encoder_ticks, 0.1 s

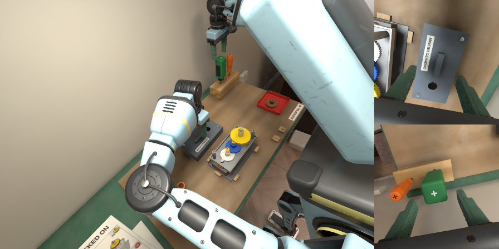R joints 126 26 -87 44 -88 103 -161, 658 -300 262, 0 0 -100, 0 100 0, 64. L joints 116 18 -89 87 91 -91 -21, 525 50 147, 0 0 -100, 100 1 0, 65. Torso joints 424. Base. Camera 210 320 706, 51 -37 -78, -74 -65 -17
3485,2341,1054,2553,1045,3217,219,64,3371,2252,1035,3033,3086,1009,1812,65,424,0,0,2048

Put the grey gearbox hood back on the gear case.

3485,2341,1054,2553,1045,3217,219,64,3363,2254,1030,3020,3078,1014,1802,98,424,0,0,2048
